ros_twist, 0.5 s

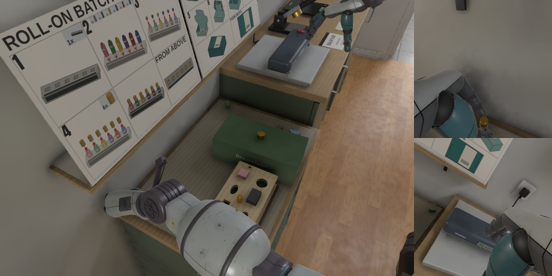R 631 -346 283, 4 0 -100, 100 -2 4, 119, tips 21 -14 152, 30 130 154, 6 130 155. L 849 469 38, 40 -33 -86, -67 -74 -2, 10, tips 22 -36 153, 23 -79 155, 9 -54 93. Camera 357 695 783, 45 -55 -70, -79 -62 -2

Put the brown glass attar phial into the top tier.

right_twist: {linear: {x: 0.000, y: 0.000, z: 0.000}, angular: {x: 0.00, y: 0.00, z: 0.00}}
right_gripper: {position: 0.119}
right_thumb: {thumb_x: 0.000, thumb_y: 0.000, thumb_z: 0.000}
right_index: {index_x: 0.000, index_y: 0.000, index_z: 0.000}
right_middle: {middle_x: 0.000, middle_y: 0.000, middle_z: 0.000}
left_twist: {linear: {x: 0.000, y: 0.000, z: 0.000}, angular: {x: 0.00, y: 0.00, z: 0.00}}
left_gripper: {position: 0.000}
left_thumb: {thumb_x: -0.001, thumb_y: -0.012, thumb_z: 0.000}
left_index: {index_x: 0.000, index_y: 0.012, index_z: 0.000}
left_middle: {middle_x: 0.000, middle_y: 0.000, middle_z: 0.000}
